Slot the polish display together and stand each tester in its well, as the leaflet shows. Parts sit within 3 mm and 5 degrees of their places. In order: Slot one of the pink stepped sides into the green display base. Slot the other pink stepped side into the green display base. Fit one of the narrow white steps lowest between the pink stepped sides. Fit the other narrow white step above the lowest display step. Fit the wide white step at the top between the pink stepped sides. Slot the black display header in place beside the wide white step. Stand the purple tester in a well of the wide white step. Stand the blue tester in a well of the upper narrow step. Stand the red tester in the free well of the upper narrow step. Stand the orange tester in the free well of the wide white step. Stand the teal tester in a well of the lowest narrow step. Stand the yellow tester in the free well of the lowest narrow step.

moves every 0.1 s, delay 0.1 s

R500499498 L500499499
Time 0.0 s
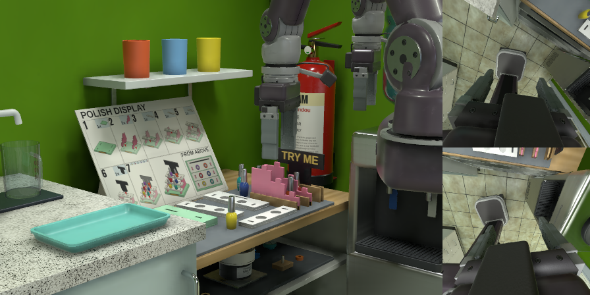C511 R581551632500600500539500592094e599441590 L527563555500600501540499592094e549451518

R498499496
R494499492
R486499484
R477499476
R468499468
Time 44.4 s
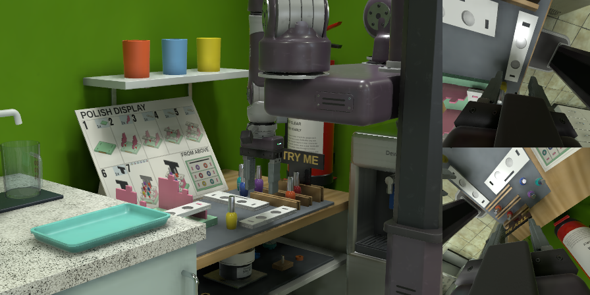C511 R539568698499600499473500596053e561450671 L526606640500600499578500437057e527481625

R539495546501511499500 L511525513501504500500
R538498545501510499500 L505517505
R533504539501509499500 L501508500
R526508531501507499500 L500502499
R516511519501504499500
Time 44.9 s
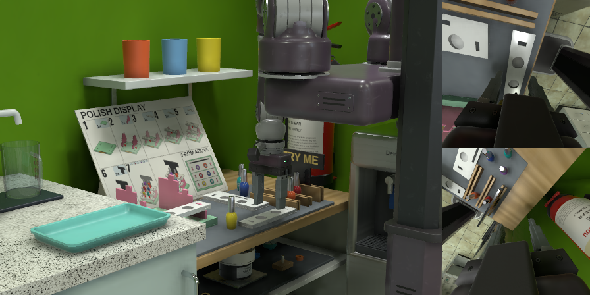C511 R556569719499600499489501599053e573454683 L529614644500600500576500435057e530489628

R508511510501502499500 L500500499
R503506503
Re500502503 Le500506481
hold
R501499498
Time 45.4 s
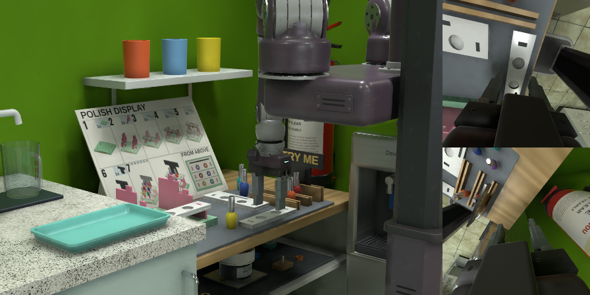C511 R558572722500600500491500600053e573457685 L529614644500600500576500435057e530490623

hold
R500500499
hold
R499499498
R499499497
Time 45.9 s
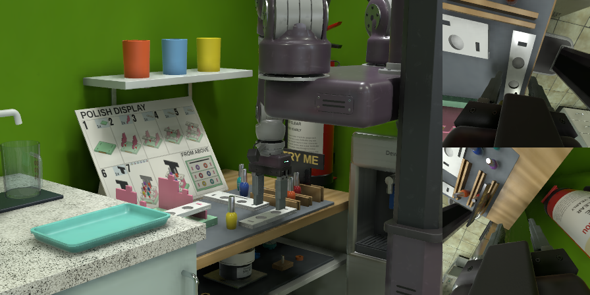C511 R558572722500600500491500600053e573457685 L529614644500600500576500435057e530490623

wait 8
L500499498
hold
hold
hold
hold
hold
hold
L499502498
L498507498501500500500
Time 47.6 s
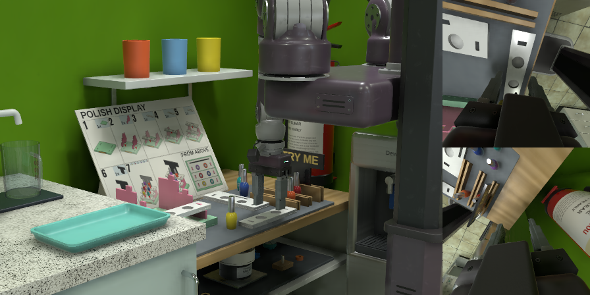C511 R558572722500600500491500600053e573457685 L529614644500600500576500435057e530490623

L499512499
L499514499
L500512499
L500510498
hold
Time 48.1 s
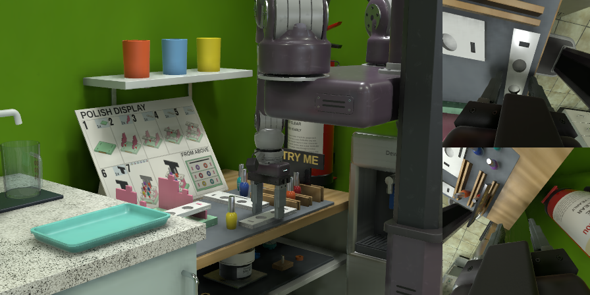C511 R558572722500600500491500600053e573457685 L528620644500600501576500435057e529497624

hold
hold
hold
L500500499500500500475
hold
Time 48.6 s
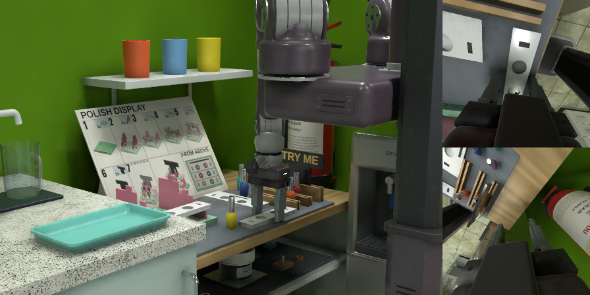C511 R558572722500600500491500600053e573457685 L528621644500600501576501435044e529497624

hold
hold
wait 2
L500493498
L500485498
L499472499
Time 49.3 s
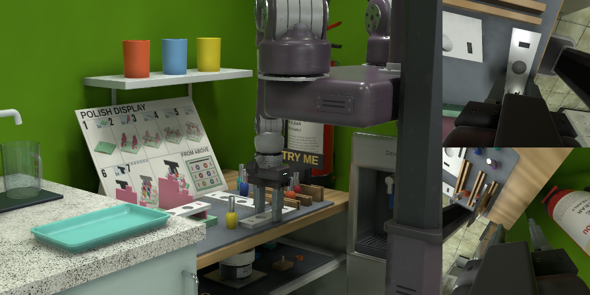C511 R558572722500600500491500600053e573457685 L528619643500600501576501435042e529494623

L498461499
L495449498
L490443496
L482444494
L474451491499499500500
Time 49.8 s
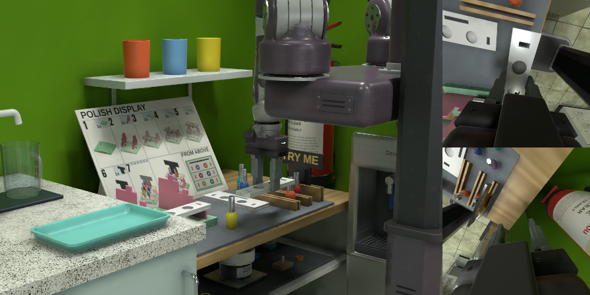C511 R558572722500600500491500600053e573457685 L525596643500600502576501435042e526471617

L464467488
L455483486
L447494483499499500500
L442499481
L439502479500499501500
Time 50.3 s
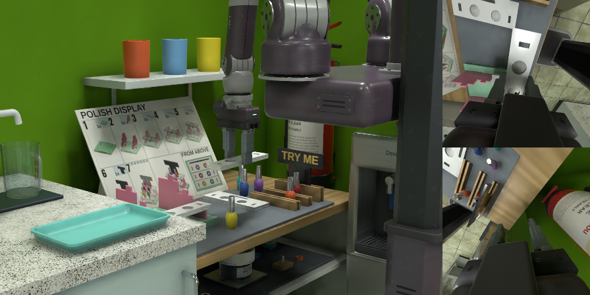C511 R558572722500600500491500600053e573457685 L503585636501600501577500436042e510464609

L438504479500499502500
L440509480
L443515481500499501500
R500499499 L454523484500499501500
L467527488
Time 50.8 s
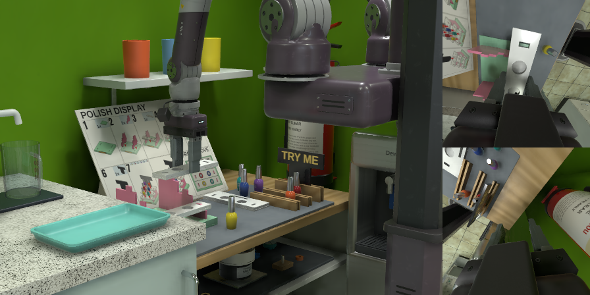C511 R558572722500600500491500600053e573457685 L473590626501600501578500437042e491472602

L482523494
L493516497
L499508498
hold
hold
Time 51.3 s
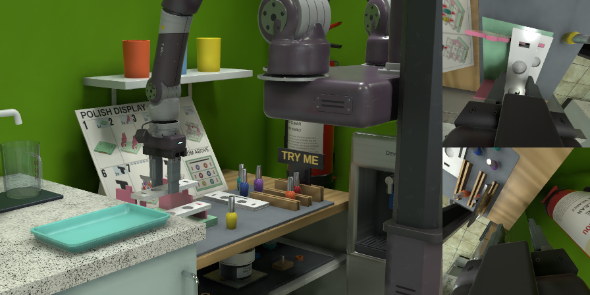C511 R558572722500600500491500600053e573457685 L467599624500600501578501437042e487479603

hold
hold
L499500500
L499502501
L499503502
L499503501
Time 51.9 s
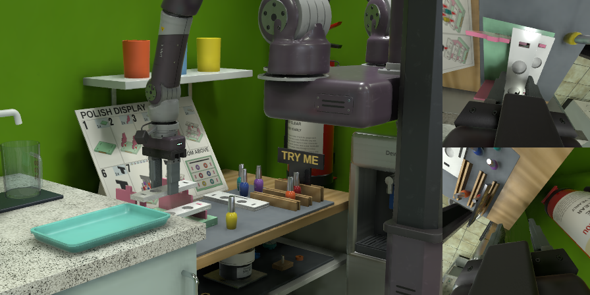C511 R558572722500600500491500600053e573457685 L466600625499600501578501437042e487480603

L500504500
L500504499
L500504499
L500505499
L500505499
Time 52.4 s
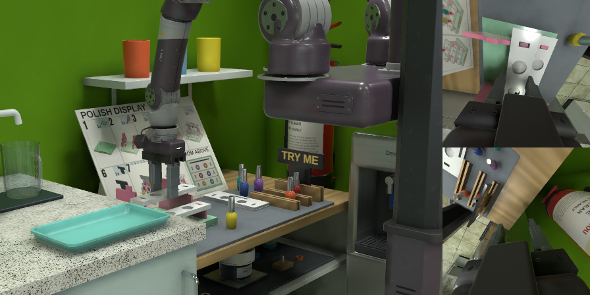C511 R558572722500600500491500600053e573457685 L466603625500600501578501437042e486482604

L500504499
L500502499
L500501499500499500500
hold
L500500499
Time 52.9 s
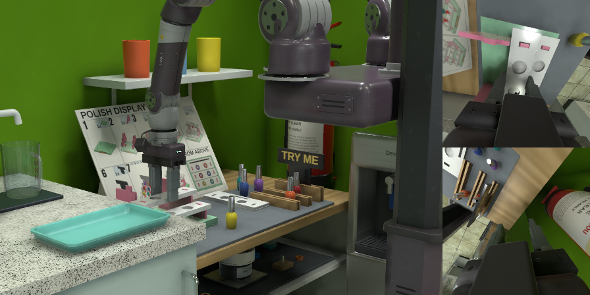C511 R558572722500600500491500600053e573457685 L466604625500600500578501437042e486483604

hold
L500499499500500500500
hold
hold
hold
L500500499500500500510
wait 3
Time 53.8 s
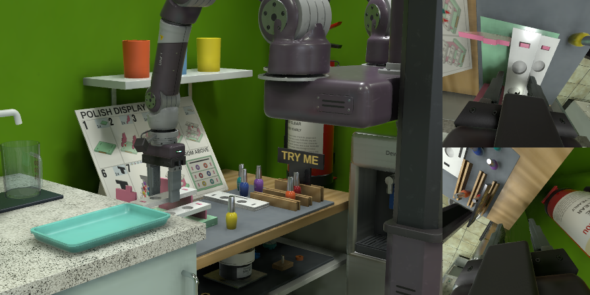C511 R558572722500600500491500600053e573457685 L466604625500600500578500437052e486484604

hold
hold
L501493499
L501487500500499500500
L503476503500496500500
L507468507500493500500
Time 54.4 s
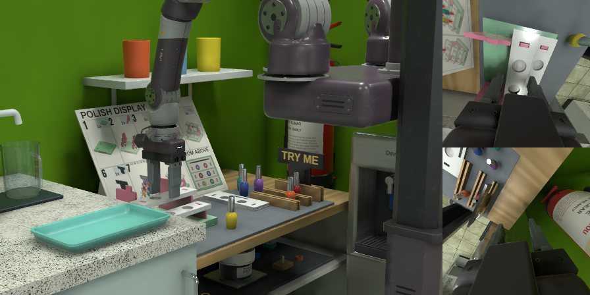C511 R558572722500600500491500600053e573457685 L466599626500600500579501439052e487479604

L515464517500485500500
L523468527500477500509
L528478536500471500500
L532490540500468499518
L533501542500466499500
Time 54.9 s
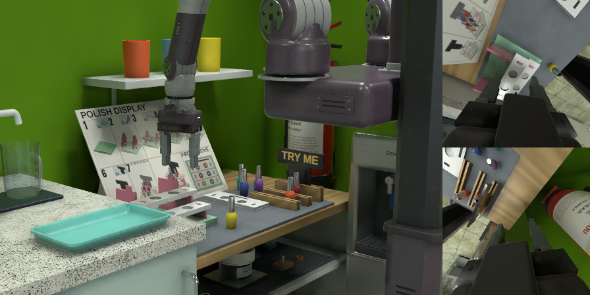C511 R558572722500600500491500600053e573457685 L478586641499600500597501476070e498470609

L533507542500466499507
L534511542500466499500
L534514542501466500500
L534518542501466500500
L534521541501466500500
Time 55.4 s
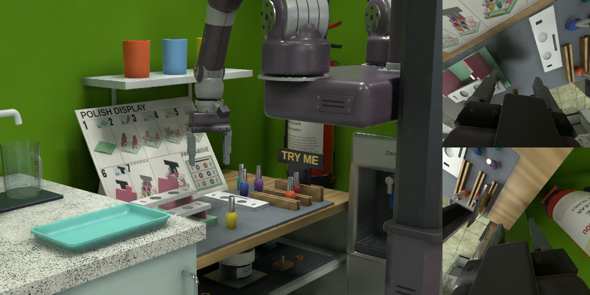C511 R558572722500600500491500600053e573457685 L495592663500600499593501536077e510481622

L532527540502467500500
L529532536502470500500
L523535527502477500500
L515534517502485500500
L508526508502493500500
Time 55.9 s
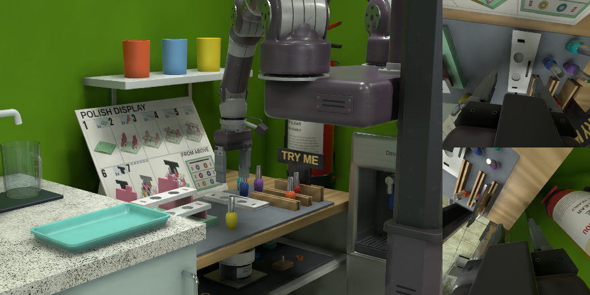C511 R558572722500600500491500600053e573457685 L508608679500600500568500574077e518504629

L503517502
L501508500501499500500
hold
hold
hold
hold
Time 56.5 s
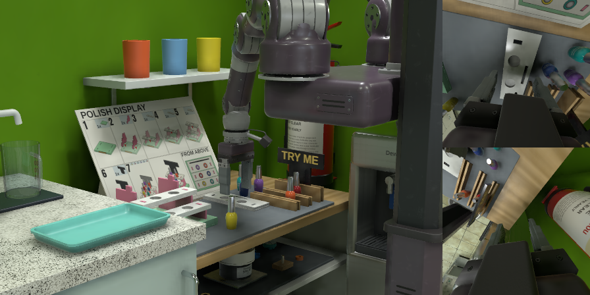C511 R558572722500600500491500600053e573457685 L509613680500600501566500575077e519509629

L500503499
L500507499
L500512499
L500515499
L500514498
L500509498501500500500
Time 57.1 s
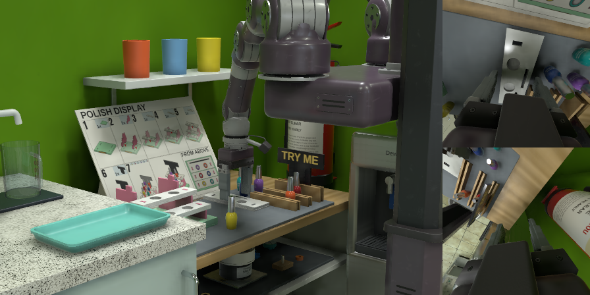C511 R558572722500600500491500600053e573457685 L509619680500600500566500575077e519516629

L500504499
hold
hold
hold
L500499499500500500475
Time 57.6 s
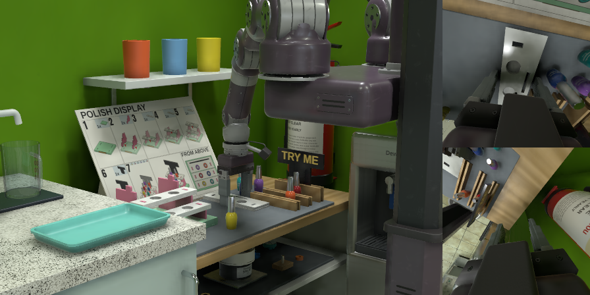C511 R558572722500600500491500600053e573457685 L509621681500600501566499575077e519518629

hold
hold
hold
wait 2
L500493498
L500485498
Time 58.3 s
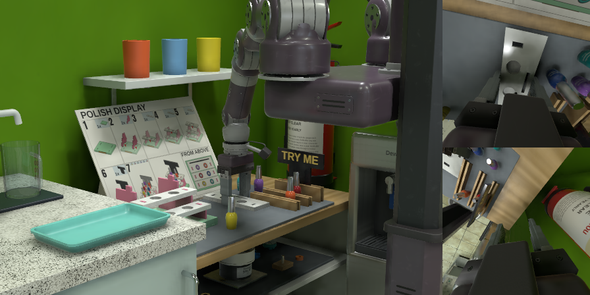C511 R558572722500600500491500600053e573457685 L508620681500600501566499575063e519517629

L497473496500497500500
L493463492500493500500
L483455484500486500500
L474453476499478499500
L466458469499471499500
